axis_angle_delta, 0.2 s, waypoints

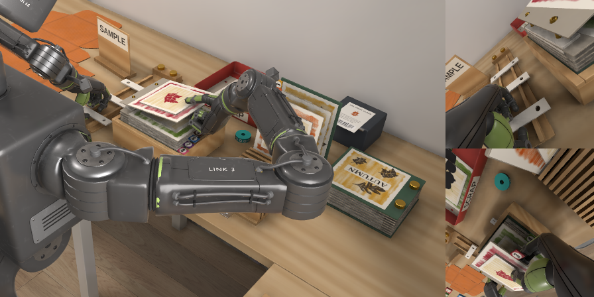R 464 -68 920, 3 99 -14, 0 -14 -99, 2, tips 15 38 124, 23 55 125, 7 55 125, -10 42 56, -22 42 51. L 408 205 791, 0 0 -100, -100 2 0, 17, tips 17 -24 106, 17 -69 107, 7 -44 74, -10 -41 66, -21 -39 60. Base. Camera -381 -716 1632, 66 43 -62, 59 -80 7

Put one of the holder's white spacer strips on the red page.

right position: 0.0 0.0 -0.8; rotation: -0.71 0.09 0.70 1.4; gripper: 0.1; thumb: 0.2 1.4 -0.6; index: -0.1 -0.7 -0.3; middle: -0.1 -0.8 -0.4; ring: 0.0 -0.1 0.1; little: 0.1 -0.2 0.1
left position: 0.0 0.0 0.0; rotation: -0.69 -0.13 0.71 0.7; gripper: 0.8; thumb: 0.0 -0.4 0.0; index: 0.0 0.9 0.0; middle: 0.0 0.0 0.0; ring: 0.0 0.0 0.0; little: 0.0 0.0 0.0
base: 0.1 0.0 0.0
